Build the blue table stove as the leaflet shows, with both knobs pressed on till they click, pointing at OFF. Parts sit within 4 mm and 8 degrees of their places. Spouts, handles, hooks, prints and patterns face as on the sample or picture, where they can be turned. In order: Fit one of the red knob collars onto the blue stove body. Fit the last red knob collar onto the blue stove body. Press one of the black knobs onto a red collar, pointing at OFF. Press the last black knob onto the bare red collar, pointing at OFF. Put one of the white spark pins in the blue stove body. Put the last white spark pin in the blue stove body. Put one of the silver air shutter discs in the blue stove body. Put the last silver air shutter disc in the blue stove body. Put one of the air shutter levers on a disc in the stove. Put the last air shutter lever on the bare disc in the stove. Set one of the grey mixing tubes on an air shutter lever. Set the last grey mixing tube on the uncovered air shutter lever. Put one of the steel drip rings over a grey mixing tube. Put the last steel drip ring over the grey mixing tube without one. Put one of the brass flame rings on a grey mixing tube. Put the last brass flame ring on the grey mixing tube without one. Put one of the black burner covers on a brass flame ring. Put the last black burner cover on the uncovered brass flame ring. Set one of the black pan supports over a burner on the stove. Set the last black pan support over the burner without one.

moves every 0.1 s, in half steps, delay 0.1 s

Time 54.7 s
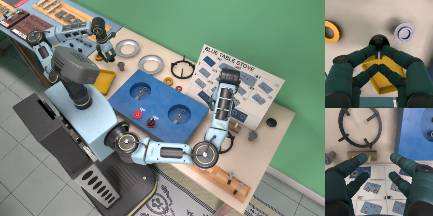C558 R560737397500600500419500559036t519474631i519526631m481526631r481474631e535706327 L420750490500600500571500430007t519511631i519489631m481495630r481506630e347706479

L555462398500604500500
L556476395498604501500
L555482398498604501500
L554484402498604501500
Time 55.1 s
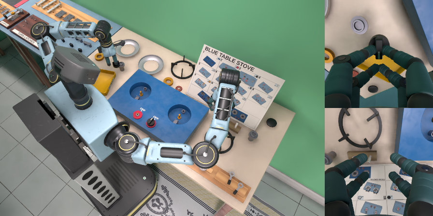C558 R560737397500600500419500559036t519474631i519526631m481526631r481474631e535706327 L430744473500600501517501402007t519511631i519489631m481495630r481506630e357697483

L554484402498606501500
L554484402498606499500
L552484403498606499500e569460506
L553484405498606499500
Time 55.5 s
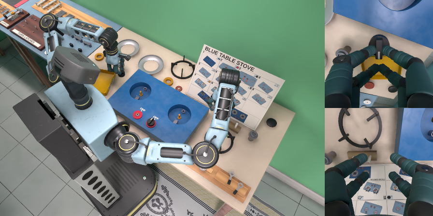C558 R560737397500600500419500559036t519474631i519526631m481526631r481474631e535706327 L438741459500600501463501407007t519511631i519489631m481495630r481506630e367691486

L553482405498606501500
L554484402498604501500
L556484400498604499500e589476490
L555488398498604499500e591480483
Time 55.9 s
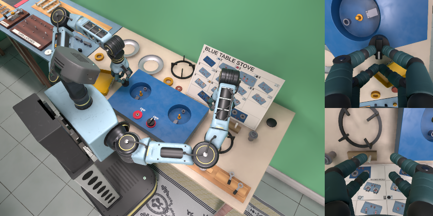C558 R560737397500600500419500559036t519474631i519526631m481526631r481474631e535706327 L448738441499600501412500453007t519511631i519489631m481495630r481506630e389682485

L556490395498606499500e596484478
L559496390498604501500e603492469
L562502387498602501500e607500461
L562520387498596501500e606512458
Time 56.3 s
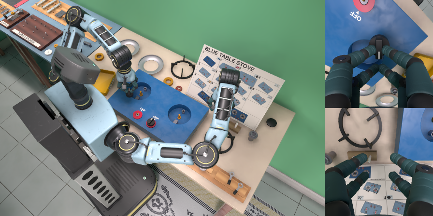C558 R560737397500600500419500559036t519474631i519526631m481526631r481474631e535706327 L458736424499600501401499514007t519511631i519489631m481495630r481506630e410678478

L558536395498588499500e596522459
L541552421498568499500e569528473
L526556448498548499500e541530490
L511544476498526499500
